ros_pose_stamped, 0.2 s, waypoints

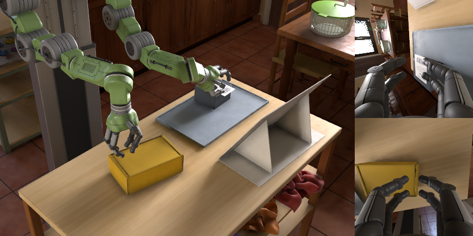R 617 -102 170, 2 1 -100, -1 -100 -1, 20, tips 18 -18 146, 18 18 146, -18 18 146, -18 -18 147. L 472 415 167, -18 81 -56, 6 -56 -83, 35, tips 18 25 147, 18 -25 147, -18 -26 147, -18 26 146. Base. Camera 1579 -599 1068, -66 48 -59, 57 82 3
right_pose: {position: {x: 0.6169, y: -0.1016, z: 0.1698}, orientation: {x: -1.000, y: 0.005, z: -0.009, w: 0.004}}
right_gripper: {position: 0.0197}
right_thumb: {thumb_x: 0.0184, thumb_y: -0.0178, thumb_z: 0.1463}
right_index: {index_x: 0.0184, index_y: 0.0179, index_z: 0.1463}
right_middle: {middle_x: -0.0184, middle_y: 0.0180, middle_z: 0.1464}
right_ring: {ring_x: -0.0184, ring_y: -0.0180, ring_z: 0.1467}
left_pose: {position: {x: 0.4718, y: 0.4153, z: 0.1671}, orientation: {x: -0.881, y: -0.070, z: 0.066, w: 0.463}}
left_gripper: {position: 0.0346}
left_thumb: {thumb_x: 0.0182, thumb_y: 0.0251, thumb_z: 0.1466}
left_index: {index_x: 0.0184, index_y: -0.0255, index_z: 0.1466}
left_middle: {middle_x: -0.0184, middle_y: -0.0255, middle_z: 0.1468}
left_ring: {ring_x: -0.0184, ring_y: 0.0255, ring_z: 0.1464}
base: {forward: 0.0000, left: 0.0000, turn_left: 0.000}

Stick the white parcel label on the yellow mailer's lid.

right_pose: {position: {x: 0.6182, y: -0.1072, z: 0.1729}, orientation: {x: -1.000, y: 0.005, z: -0.001, w: 0.000}}
right_gripper: {position: 0.0199}
right_thumb: {thumb_x: 0.0184, thumb_y: -0.0179, thumb_z: 0.1463}
right_index: {index_x: 0.0184, index_y: 0.0173, index_z: 0.1463}
right_middle: {middle_x: -0.0184, middle_y: 0.0179, middle_z: 0.1471}
right_ring: {ring_x: -0.0184, ring_y: -0.0183, ring_z: 0.1468}
left_pose: {position: {x: 0.4708, y: 0.4238, z: 0.1413}, orientation: {x: -0.874, y: -0.108, z: 0.061, w: 0.471}}
left_thumb: {thumb_x: 0.0182, thumb_y: 0.0255, thumb_z: 0.1461}
left_index: {index_x: 0.0184, index_y: -0.0256, index_z: 0.1467}
left_middle: {middle_x: -0.0184, middle_y: -0.0254, middle_z: 0.1470}
left_ring: {ring_x: -0.0184, ring_y: 0.0257, ring_z: 0.1465}
